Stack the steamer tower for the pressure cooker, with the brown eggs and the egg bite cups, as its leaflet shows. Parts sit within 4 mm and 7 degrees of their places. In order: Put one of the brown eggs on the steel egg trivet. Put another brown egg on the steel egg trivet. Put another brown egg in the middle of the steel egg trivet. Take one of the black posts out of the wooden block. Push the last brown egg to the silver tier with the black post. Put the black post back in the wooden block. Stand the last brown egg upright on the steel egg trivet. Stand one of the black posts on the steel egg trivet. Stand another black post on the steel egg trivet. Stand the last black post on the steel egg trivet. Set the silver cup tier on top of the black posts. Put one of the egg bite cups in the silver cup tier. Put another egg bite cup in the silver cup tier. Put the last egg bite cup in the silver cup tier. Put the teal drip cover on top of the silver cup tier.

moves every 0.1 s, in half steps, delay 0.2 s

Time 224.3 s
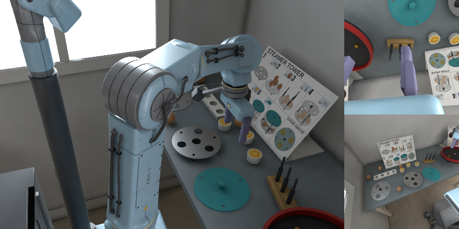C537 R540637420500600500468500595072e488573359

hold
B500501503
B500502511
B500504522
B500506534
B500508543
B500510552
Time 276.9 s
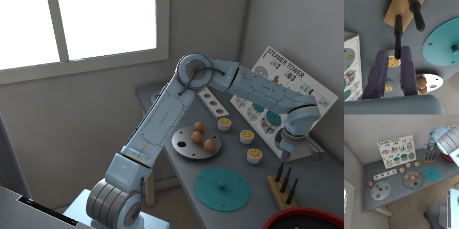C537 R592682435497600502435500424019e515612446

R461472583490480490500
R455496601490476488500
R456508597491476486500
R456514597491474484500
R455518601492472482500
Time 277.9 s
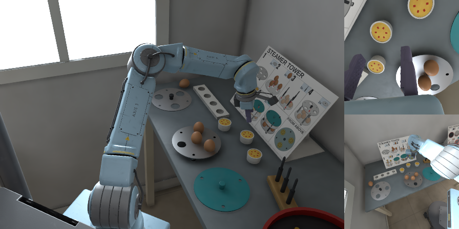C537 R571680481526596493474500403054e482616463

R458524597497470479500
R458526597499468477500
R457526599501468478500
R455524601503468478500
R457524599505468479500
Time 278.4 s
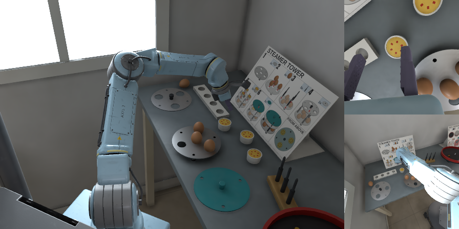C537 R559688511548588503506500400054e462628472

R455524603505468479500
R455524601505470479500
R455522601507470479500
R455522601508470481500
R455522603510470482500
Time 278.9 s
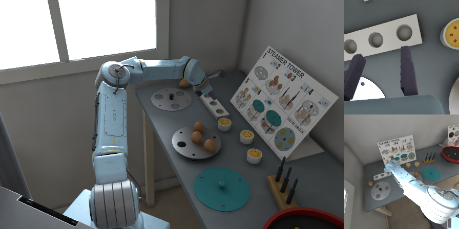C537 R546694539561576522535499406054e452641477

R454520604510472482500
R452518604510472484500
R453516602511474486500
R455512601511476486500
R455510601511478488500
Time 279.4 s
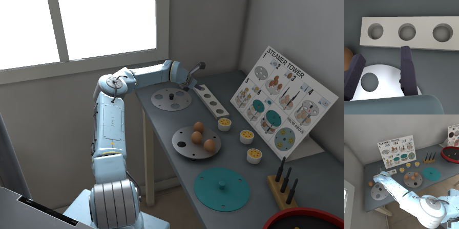C537 R535699564564564543556499417054e450653480

R463506584508482492500
R474502560508486494500
R487500532
R496500509
hold
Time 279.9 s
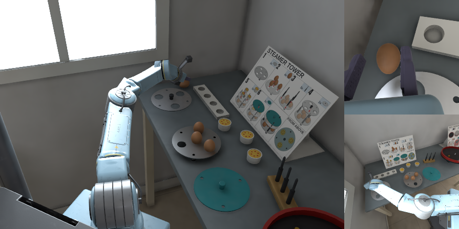C537 R524701586560554558570500428054e457667483

hold
R503518505
R504536509
R506546510
R505538507
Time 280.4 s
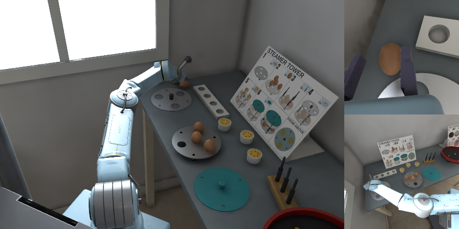C537 R525705588560554559570500428054e460671483

R503530505
R503520503
R502510500
hold
hold
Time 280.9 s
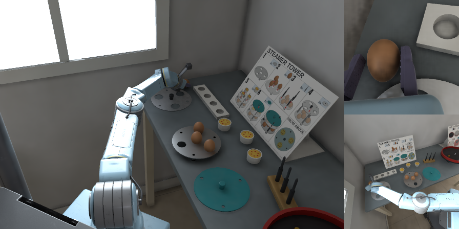C537 R526712589561554558569500428054e463676483

R500500500500500500484
hold
hold
hold
hold
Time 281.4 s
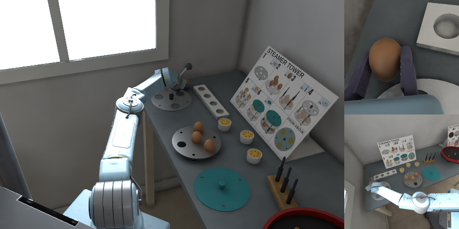C537 R526712589560554559570500428040e464677483

R500500500500500500497
hold
hold
R500486500
R499472496
R496468470497508505500
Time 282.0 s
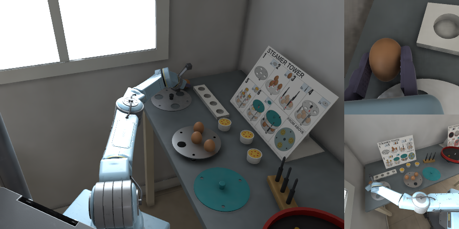C537 R526711589561554559570500428040e463676483

R495472441491514512500
R494478419488520516500
R493486402487524522500
R490494399487526524500
R489496401488528524500
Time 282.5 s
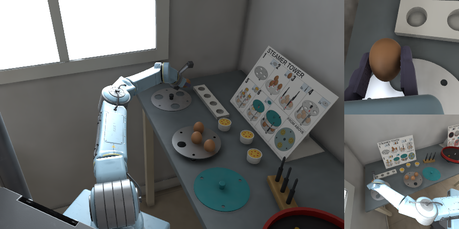C537 R524705572560565546559502419040e448661481

R490500406490528524500
R491500410490526526500
R491498412492526527500
R491498414492526527500
R489498413494526527500
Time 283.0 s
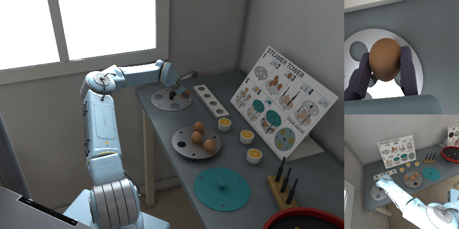C537 R521704547551582526537506407040e439645476

R490498416496526526500
R491498414498526528500
R490498418498526528500
R491498414500526529500
R487500413502526527500
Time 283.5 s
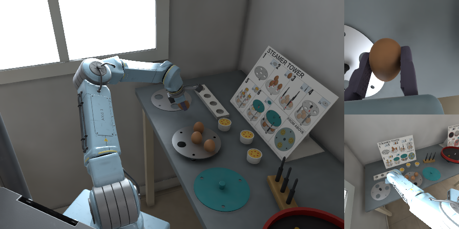C537 R518704523533594513512509401040e439630469

R489498413502526527500
R489498411504526528500
R490498408506524528500
R488498407508524526500
R486498405509524525500
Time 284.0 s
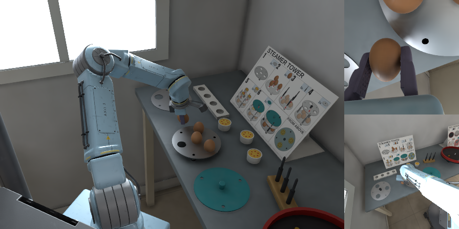C537 R515704502513599511487513402040e443617463

R487498401509522525500
R490498418508518518500
R493498439505512513500
R496498464503506507500
R499500487
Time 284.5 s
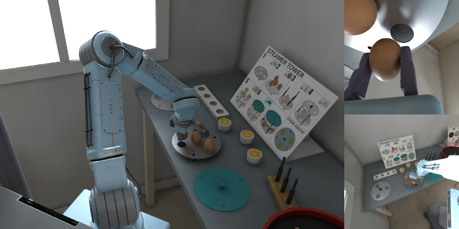C537 R511703476494598519465516408040e454600450

hold
hold
R502510500e499510512
R504520501
R503522503
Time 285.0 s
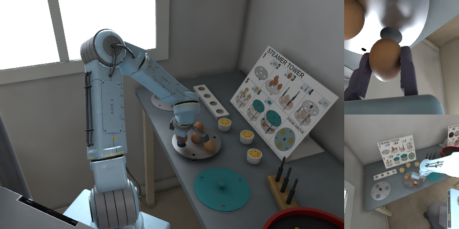C537 R511703475493598520464516408040e454599449

R502518500
R498514500
R498512500
R500506500
hold
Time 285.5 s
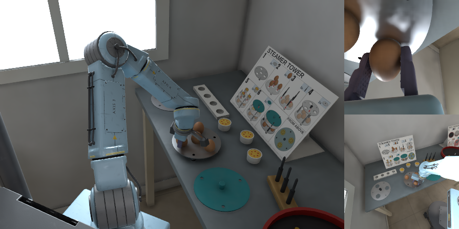C537 R511709475493598519464516408040e456603454

hold
R502500500500502500512
hold
R502500500500500500500
hold
hold
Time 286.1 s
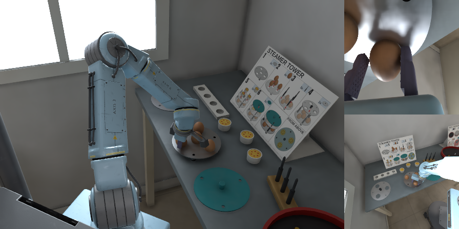C537 R511709475493598520463516408052e456603454

hold
R498500498
R497500495
R497488497
R500470500
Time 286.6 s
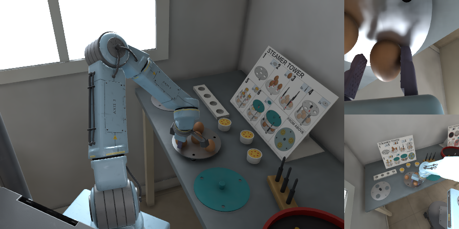C537 R511709474493598520463516408052e456603453

R500450498498500498500
R500440498495498495503e469476466
R502456498487494485500
R505482497481492477500
R507496497477490472500
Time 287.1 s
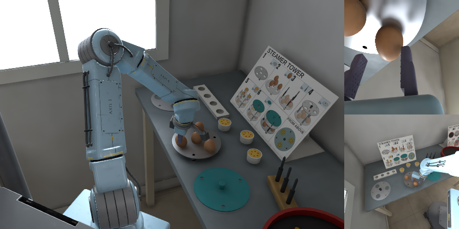C537 R511698474496598517465515407054e449598447

R510496494478488470500
R509496496481488473500
R509498496483490476500
R507498497488492481500
R502498498493494486500
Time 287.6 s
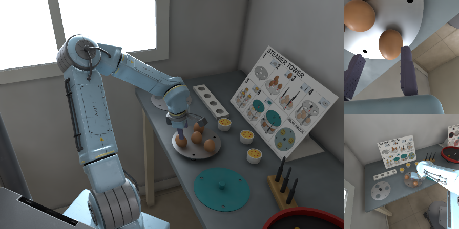C537 R513696473521598499477504403055e433607451

R502500498495496493500
hold
R500500500
hold
hold
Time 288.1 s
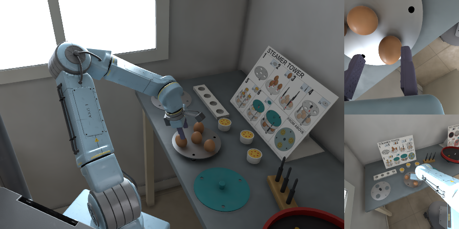C537 R514696472529595494481500402055e430610452

hold
R500514502
R497530505
R495540505
R493542503
R496536501
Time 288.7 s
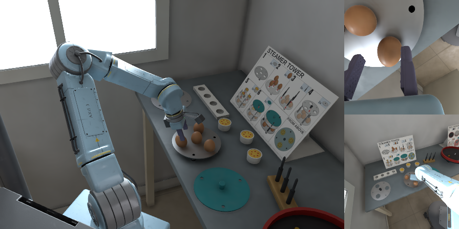C537 R514700473529595494481500402055e430613454

R495528503
R498520502
R498514502
hold
hold
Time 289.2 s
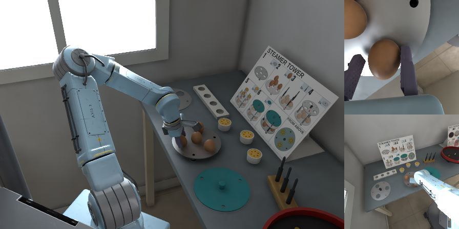C537 R513708473529595494481500402055e431616457

R500500500500500502483
hold
hold
hold
hold
